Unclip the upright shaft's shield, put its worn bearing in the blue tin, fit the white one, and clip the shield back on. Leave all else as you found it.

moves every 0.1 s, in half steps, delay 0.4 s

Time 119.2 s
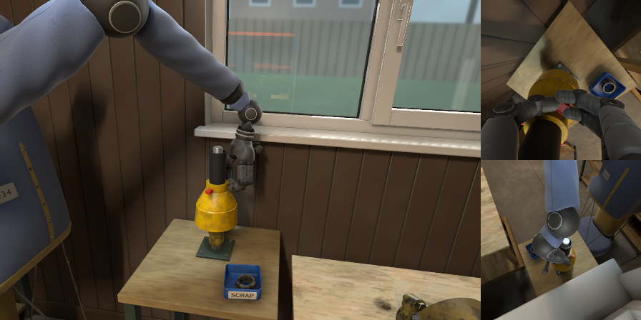C518 R498598479483599499553508415000t500487659i515501657m485515661e440474396

Rt500488500i500518502m500512500
R497494501t500488500i500518503m500509500
R504480502t500490501m500503500
R513464501t500496499m500498499
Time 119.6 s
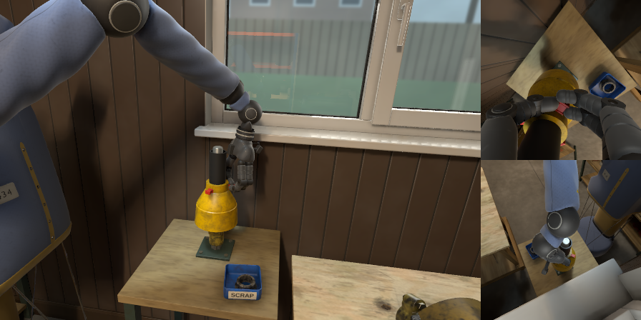C518 R498598479483599499553508415003t500485659i515503657m485516661e440473396

R520450498502500494500t500493499i500511501m500505499
R531442493505500487500t500500499i500505501m500501500
R546432482511502479500t500493501i500511500m500509500
R558426474513502473500t500494503i500508502m500508502
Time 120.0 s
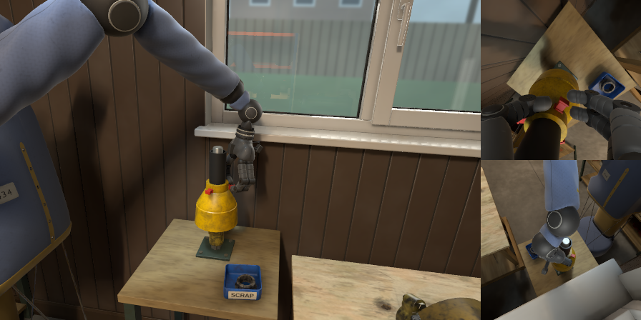C518 R499596479483599499553508415028t500473659i515520659m485526661e440473396

R563424467515502469500t500491509i500516514m500516514
R562428465515502467500t500493510i500507507m500507507
R563428461515502467500t500492512i500509512m500509512
R559434461515502469500t500496505i500501502m500501502
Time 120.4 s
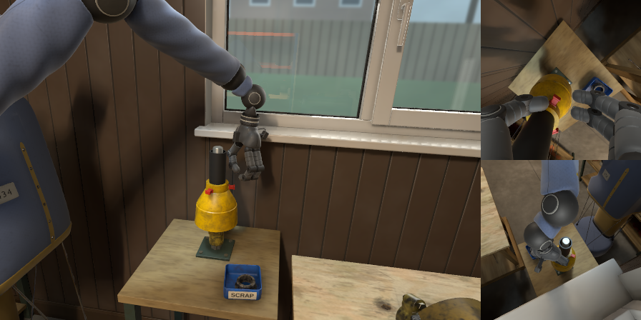C518 R506584477492600503553507415038t500468658i515528660m485528660e436467391

R549446470513502473500t500491506i500509507m500509507
R535458478510502480500t500485504i500515504m500515504
R519476490505502489500t500478503i500522504m500522504
R504492500502500496500t500474501i500525501m500525501
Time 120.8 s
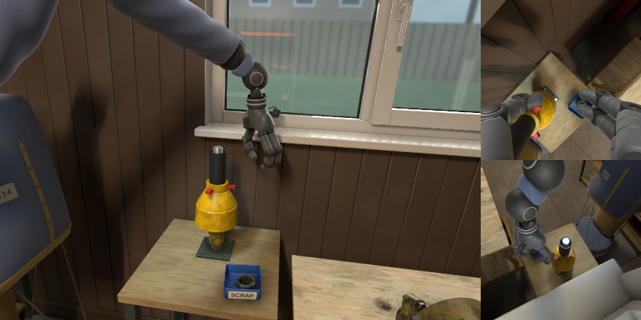C518 R521568469516598514553504415062t500457670i515542671m485542671e431459375

Rt500474500i500522500m500522500
Rt500476499i500520500m500520500
Rt500484499
Rt500493500i500510499m500510499
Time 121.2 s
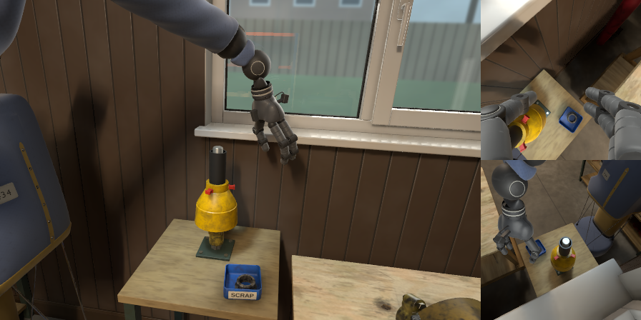C518 R530558463530593521552502415095t500441677i515558678m485558678e428457365

Rt500498500
hold
hold
Ri500501500m500501500
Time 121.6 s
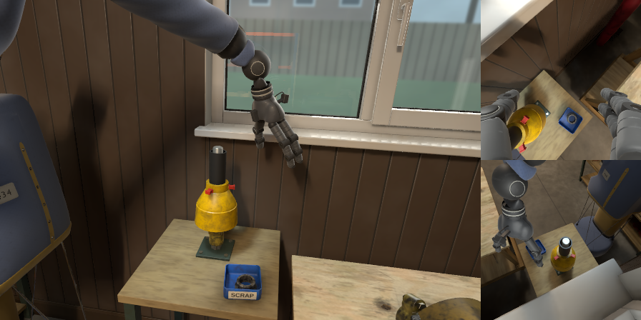C518 R530559464530593521553502415152t500410676i515585679m485585679e428457364

hold
hold
hold
hold
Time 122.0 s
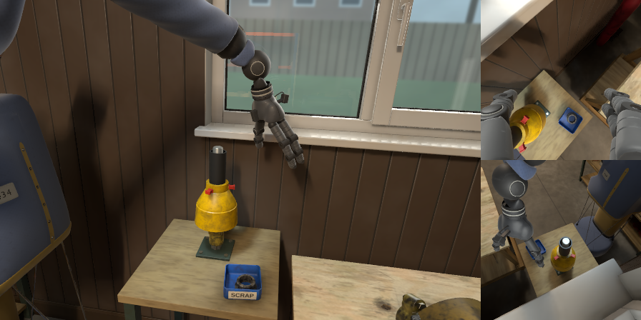C518 R530559464530593521553502415152t500408676i515590678m485590678e428457364

hold
hold
hold
hold
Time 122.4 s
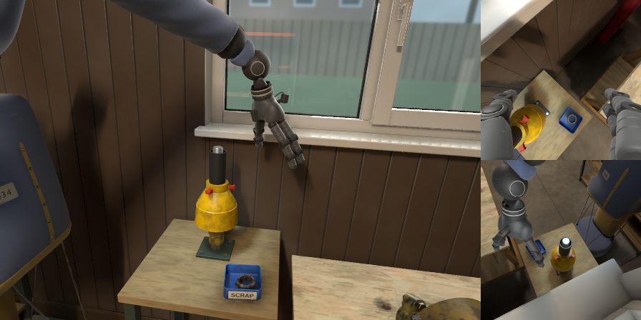C518 R530559464530593521553502415152t500408676i515591678m485591678e428457364

done
